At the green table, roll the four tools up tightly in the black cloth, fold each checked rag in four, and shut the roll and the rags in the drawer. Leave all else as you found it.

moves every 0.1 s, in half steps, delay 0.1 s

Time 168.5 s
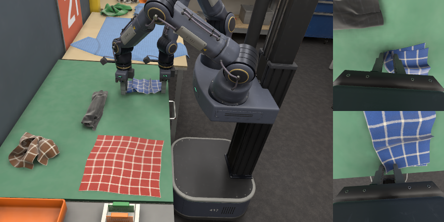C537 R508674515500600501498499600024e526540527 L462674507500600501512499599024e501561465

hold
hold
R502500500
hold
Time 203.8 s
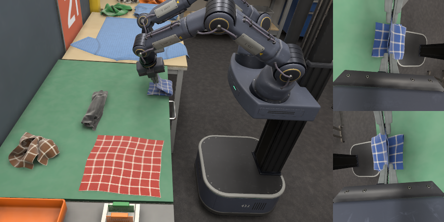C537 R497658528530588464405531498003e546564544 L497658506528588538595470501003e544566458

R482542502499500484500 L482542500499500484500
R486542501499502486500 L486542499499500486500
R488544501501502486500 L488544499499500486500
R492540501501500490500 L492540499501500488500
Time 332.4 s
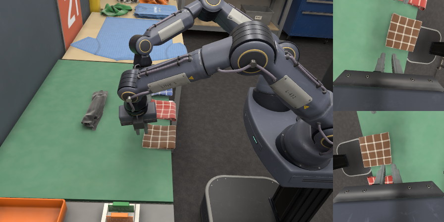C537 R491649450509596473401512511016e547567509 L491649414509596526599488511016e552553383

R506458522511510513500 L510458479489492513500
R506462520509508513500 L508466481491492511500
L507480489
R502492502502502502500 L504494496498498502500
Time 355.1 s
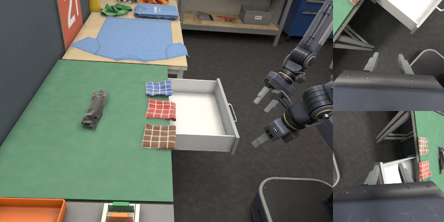C537 R601645453446577466417445508050e657527490 L586645404467591526579512559050e653531374

hold
hold
B501498500
B504493500
R502498502 B509486500
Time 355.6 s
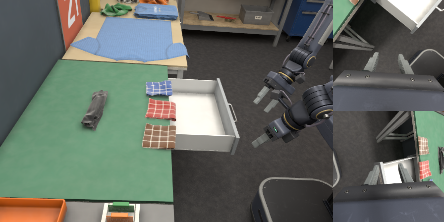C537 R601645453446577466417445508050e657527491 L586645404467591526579512560050e653531375

B515478499
B520471499
B524464499
B529457499
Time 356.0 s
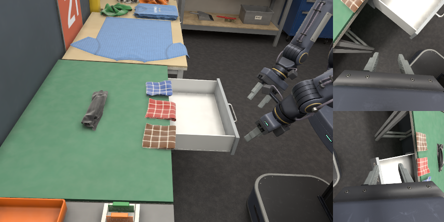C537 R594645463446577466417445508050e649527502 L579645414467591526580512559050e645531386

B533451499
B536447498
B538444498
L502498502 B540441498
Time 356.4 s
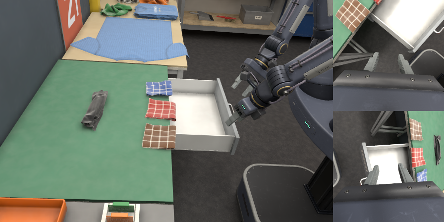C537 R580645484446577466417445509050e635527524 L565645435467591526580512559050e630531407

B541439499
B542438499
B541439498
B541439498
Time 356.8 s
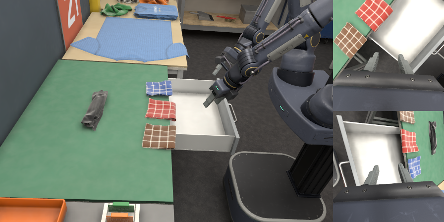C537 R563645509446577467417445509050e618527549 L548645460467591526580512559050e613531432

B539441498
B537446499
B534449499
B531454499
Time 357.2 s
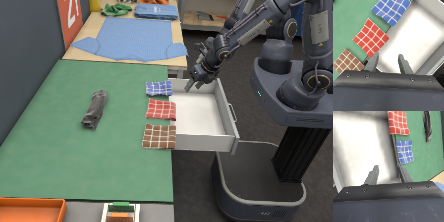C537 R548645533446577467417445509050e603527572 L532645484467591526580512558050e597531455

B526460499
B522467499
B518474499
B513481499
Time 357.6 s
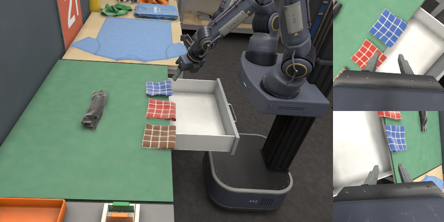C537 R537645549446577467417445510050e594527586 L522645500467591526581512558050e588531470

B507489500
hold
hold
hold
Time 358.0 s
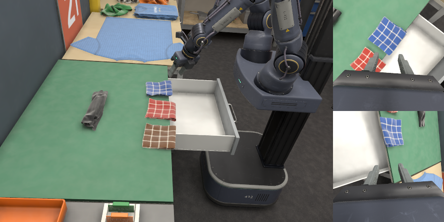C537 R535645553446577467417445510050e592527589 L519645504467591526581512558050e586531473

hold
hold
hold
R495510484504502506500 L504508500497510512500
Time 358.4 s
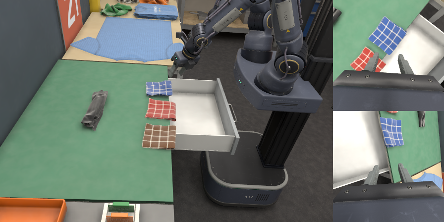C537 R535645553446577467417445510050e592527589 L519645504467591527581512558050e586531473

R487520469509504511500 L506516499494518523500
R485526459511504515500 L508520499494522529500
R483524463511504517500 L506518501494522529500
R483524465513504517500 L508518501492524529500
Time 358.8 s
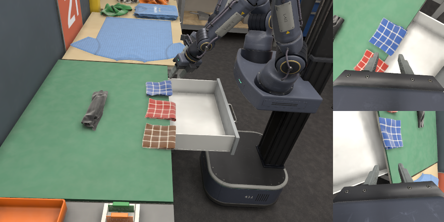C537 R532649547439575473421439508050e588531569 L520648504457586528584526548050e584533466

R483524463513504517500 L508518501492524529500
R485524463511506517500 L508518501492524529500
R485524465511506517500 L508516503495522531500
R487524467511504517500 L508516503494524529500
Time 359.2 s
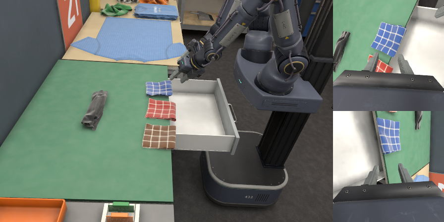C537 R528654539430569481429429505050e589539546 L521652504446578532583545531050e579539458

R487526469511504517500 L508518503492524529500
R490526473509504517500 L508518503492524529500
R490524477507504517500 L510518505494522529500
R495524482505502518500 L508516505495522531500
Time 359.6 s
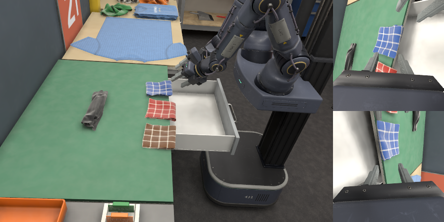C537 R525660533422561488438421501050e593551528 L522656505437567538576563515050e573546452

R497524488502500520500 L508518505493522531500
R499524492500500520500 L506524505493520531500e462560475
R500524496500500520500 L506528505495516531500e456572476
R500524496500500520500 L502534506499510534500e447590484
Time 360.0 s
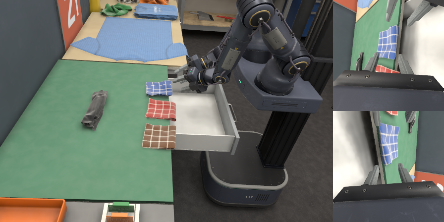C537 R524665530414550490450414500050e594563517 L524660505430555545562578502050e565558448

R500524498500500520500 L501538508499504536500e441606493
R500524498500500520500 L501544508499500538500
R500520498500500520500 L501540506501498534500
R502514500 L502528504500500524500
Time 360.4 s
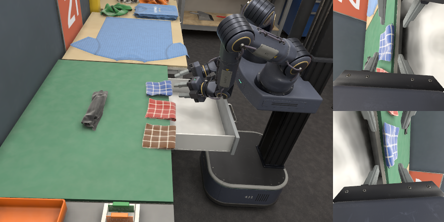C537 R524670529408538490462407500050e595577510 L524668507420536547541591500050e555581446

hold
R502498502 L502498502
hold
hold
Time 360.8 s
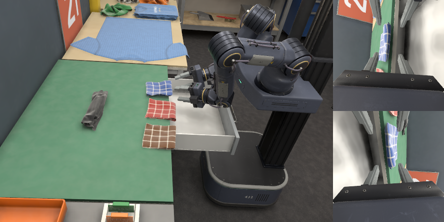C537 R524671529407534490465406500050e596579509 L524671507417530547534594500050e554585446

hold
R500498502
L500498504
hold
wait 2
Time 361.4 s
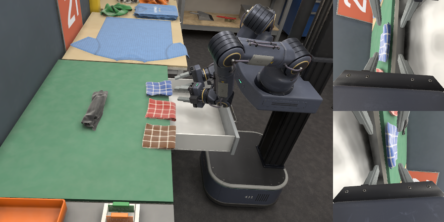C537 R524671529407534490465406500050e596579509 L524671507417530547534594500050e554585447

R492498501 L494498502
R482498500 L486498505500500498500
R478500498 L480498506
R480500498500500498500 L480500506500500498500
R480498498 L480500504500498498500
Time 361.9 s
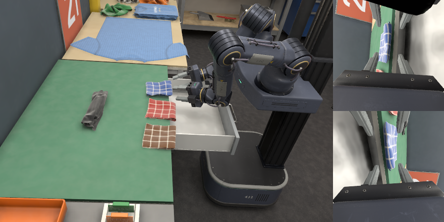C537 R520671529407535490465406500050e593579510 L521671508418531547535594500050e553583448

R478498498500500498500 L480500506500498496500
R478500498500500498500 L480498506
R480500498 L482498505500500498500
R488498499500500498500 L490498503
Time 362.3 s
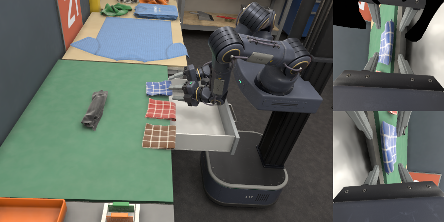C537 R515671528407536490464407500050e591578512 L516671508418533547537593500050e553582449

hold
hold
hold
R502498500500500500460 L500500502500500500460
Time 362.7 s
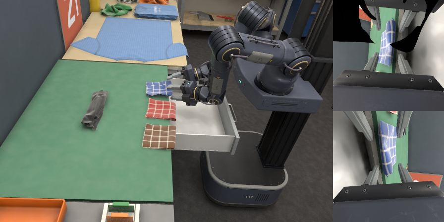C537 R514671528408537490463407500050e591578512 L515671509418533547537593500050e553581449

R502498500500500500460 L500500502500500500460
R502498502498500500460 L502498502500500500460
hold
R502498502500500500464
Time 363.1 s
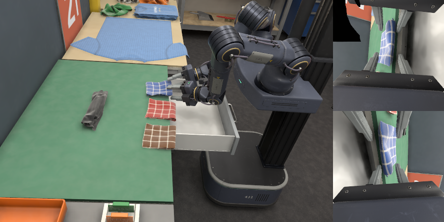C537 R514671528408537490463407501022e590577512 L515671509418533547537593500050e553581449

hold
L500500502500500500460
L500500502500500500472
R500500502
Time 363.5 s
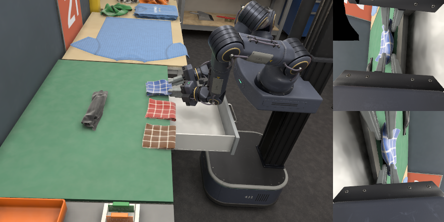C537 R514671528408537490463407500004e591577512 L515671509418533547537593500005e553582449

hold
L502498500
R502498502
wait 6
R504482502499502486500 L504482502499500486500
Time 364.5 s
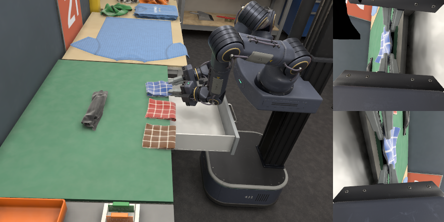C537 R514671528408537490463407500004e591577512 L515671509418533547537593500004e553581449

R508466501500502472500 L506464501499502470500
R510454503501500462500 L506452501499502462500
R510456503501500462500 L508456501499502462500
R508454503499500462500 L506454503499500464500
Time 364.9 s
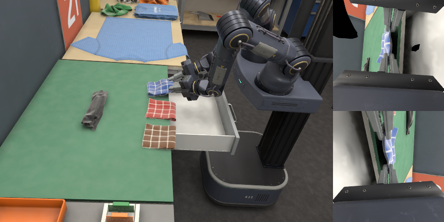C537 R516665528417554490446416500004e591558523 L516665509426548547555584500004e561562450

R508454503499500464500 L506452503499500464500
R506454505499500468500 L504454506499500468500
R502452506501500470500 L502452506499500470500
R501454508502500472500 L502454506499500470500
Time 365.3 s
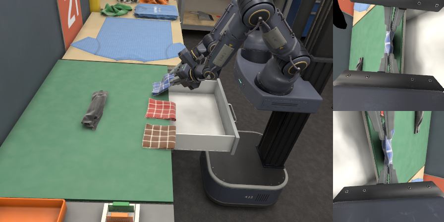C537 R517656528432573490427432501004e593542537 L517655509440565547573568500004e573547450

R502454506500500472500 L501454506499500470500
R503452508499500470500 L502452506499500470500
R503454508499500470500 L504454506500502472500
R505458510500500472500 L507458509500502472500
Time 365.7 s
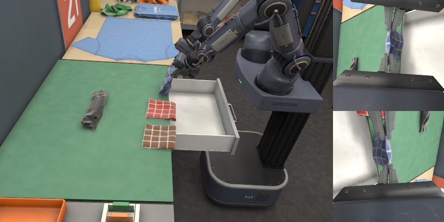C537 R517646529448585490415448500004e595535547 L517646510455576547586552500004e582543445

R509462513500502472500 L509464513500500472500
R518474523500500476500 L518476523500500476500
R525486530500500480500 L525486530500500480500
R531498538500500482500e498492526 L531498536500500482500
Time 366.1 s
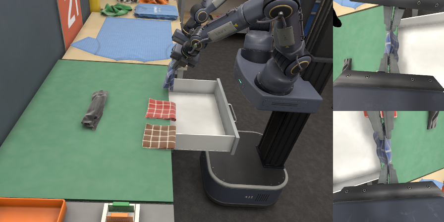C537 R519640533464593490407464501004e595531554 L519640513469582547594535500004e583543445

R534504541500500482500 L535504539499500484500
R536510541501500484500 L536510541499500484500
R534512541501500484500 L534512541499500484500
R530518542501500486500 L529518540501500486500
